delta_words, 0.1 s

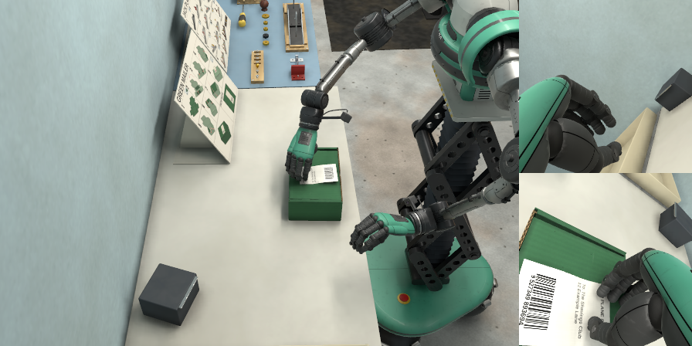R 96 1188 1242, -4 100 -1, -34 -2 -94, 25, tips 16 28 123, 21 67 125, 4 70 125, -12 71 121, -27 73 109. L 209 1128 909, -71 59 -38, 65 76 -5, 16, tips 15 -31 124, 21 -62 125, 4 -62 125, -12 -63 121, -28 -65 109. Base. Camera 2085, -3 69 72, 100 4 0

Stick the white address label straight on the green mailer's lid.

R down 8 away 2 tipaway 0 open 5t499497501i500502501m500500500l500500500 L left 1 near 2 tipaway 0 open 1t500501500i500500501m500500500r500500500l500500500 B500500500
